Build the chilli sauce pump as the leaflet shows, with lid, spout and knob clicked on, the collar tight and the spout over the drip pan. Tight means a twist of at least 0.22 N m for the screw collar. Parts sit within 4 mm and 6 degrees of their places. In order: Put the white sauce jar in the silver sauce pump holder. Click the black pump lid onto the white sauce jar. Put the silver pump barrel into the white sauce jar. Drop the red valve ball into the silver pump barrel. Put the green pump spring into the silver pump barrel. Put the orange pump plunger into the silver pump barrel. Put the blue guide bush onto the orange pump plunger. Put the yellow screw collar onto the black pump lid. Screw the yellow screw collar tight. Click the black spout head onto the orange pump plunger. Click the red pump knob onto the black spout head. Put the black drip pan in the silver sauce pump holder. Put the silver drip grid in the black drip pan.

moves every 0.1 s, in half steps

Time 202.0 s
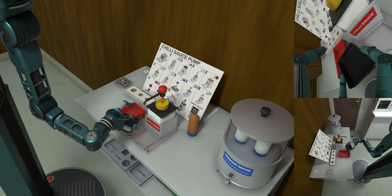C539 R477698459545553572472585455099t500444652i550529652m449529653e393668445

R538546407500542500500i487493499m514492499
R532546421498534501500
R525540438498524501500i486492499m514492499
R514526466498514501500
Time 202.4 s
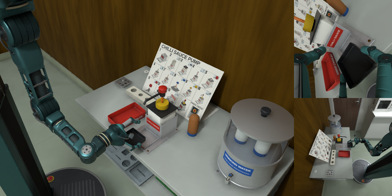C539 R484706443560553560462585463099t500444652i551529652m449529653e396668442

hold
Ri485491499m515491499
hold
R500500500
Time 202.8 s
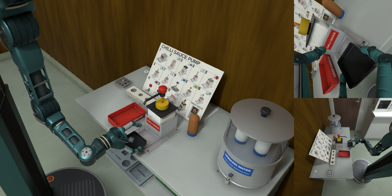C539 R485708440562553557461585464099t500444652i551529652m450529653e397668442

Ri484491499m516491498
R508500507
R522498522i483490499
R539500538498498501500m516491498
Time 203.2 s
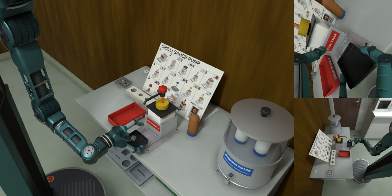C539 R488708443562553557460585464099t500444652i551529652m450529652e397668442

R548502547497498504500m517490498
R547504546i482490499
R541508538
R530512528500500500500m517490499
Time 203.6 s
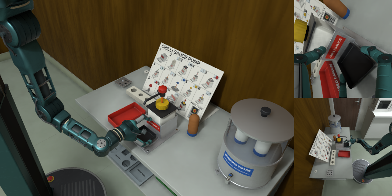C539 R497709452561555557459583463099t500444652i551529652m450529652e400667440

R518516518i481489499
R509518509i481489498m518490498
R504518503
R500514500i480489498m519489499
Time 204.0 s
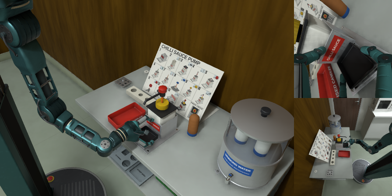C539 R499713453561555557459583463099t500444652i550529652m450529652e403667440

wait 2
Ri480488498
Rm520488498
Rt500493500i486492500m514492500
Rt500489500i489493501m511493501
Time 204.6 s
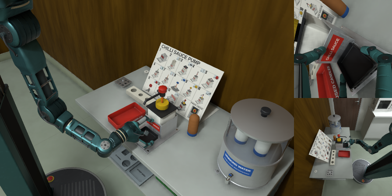C539 R499713453561555557459583463099t500443652i550529652m449529652e404667439

Rt500488500i490494501m510494501
Rt500489500i491495501m509495501
Rt500496500i492495501m508495501
Ri493496501m507496501
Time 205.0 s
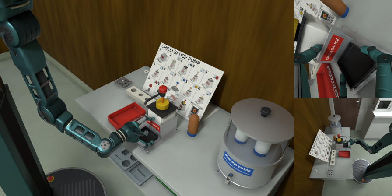C539 R499713453561555557459583463107t500432653i551529653m449530653e403667439

Rt500500499i494496500m506496500
Ri495497500m505497500
Rt500502499i496498500m504498500
Rt500502500i497498500m503498500
Ri498499500m502499500
Rt500501501
Ri499500500m501500500
Ri501500500m501500500
Rm499500500
Ri502501500m499501500
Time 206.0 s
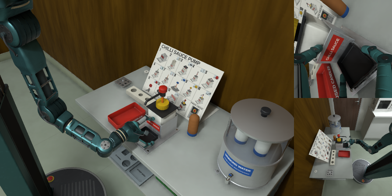C539 R499713453561555557459583463110t500434653i553531653m447531653e404667439

Rm498501500
Ri503502500m497502500
hold
Ri502501499m498501499
R500488500
R500468500
R488460490
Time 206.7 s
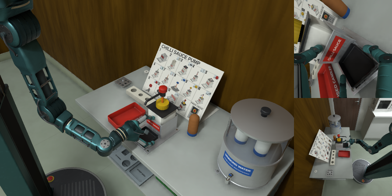C539 R499711453561555557459583463113t500435653i556532652m444532652e402667440

R468470471
R452482457
R446484451
R456488462i501500500
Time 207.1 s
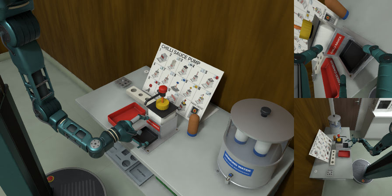C539 R491705446561555557459583463113t500435653i556532652m444532652e397668442

hold
R496500497
hold
hold
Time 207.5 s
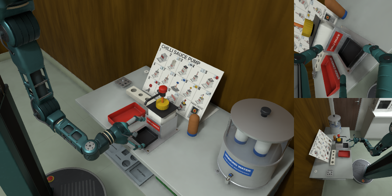C539 R488705443561555557459583463114t500435653i556533652m444532652e396668442

R483494520496492502500t500506500i495497500m505497500
R465488542496484504500t500512500i490494500m510494500
R453484566491476509500i489494500m511494500
R451482581487472511500t500508499i489494500m511494500
